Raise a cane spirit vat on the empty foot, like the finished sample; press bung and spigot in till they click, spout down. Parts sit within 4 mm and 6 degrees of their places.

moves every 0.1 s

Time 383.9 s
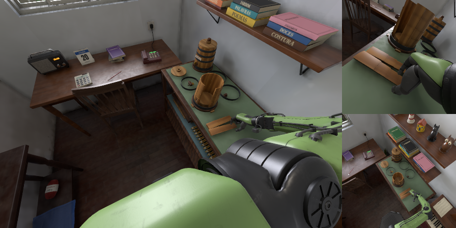C557 R604672336488599494463501593026t515518625i515573626m506544574r490540566e617566276

R497493508499500501500
R498495504
R499498501500500501500
hold
hold
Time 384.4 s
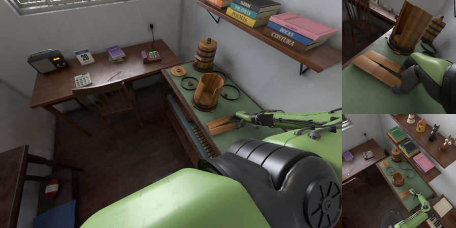C557 R603670338486599493462502593027t515518625i515576625m506544574r490540566e617565278

hold
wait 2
R499502501501502498500
R498504501501503496500
R497504501501504495500
R497505502502505494500
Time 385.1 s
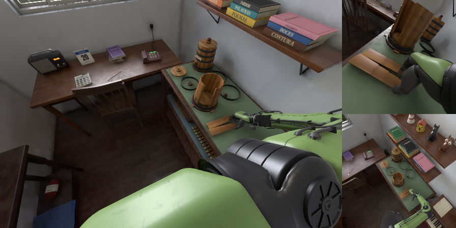C557 R603672339491599494466502594027t515518625i515576625m506544574r490540566e617565277

R497505502503504493500
R498504501503503493500
R498504500503502492500
R498504500503500492500
R497503500502500492500
